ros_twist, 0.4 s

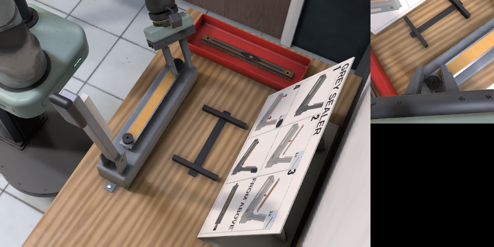R 491 122 93, 47 -28 -83, -52 -85 -1, 33. Camera 839 -513 1097, -23 43 -87, 88 47 0

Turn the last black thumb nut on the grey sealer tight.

twist: {linear: {x: -0.068, y: 0.051, z: 0.001}, angular: {x: 0.00, y: 0.00, z: 0.00}}
gripper: {position: 0.033}
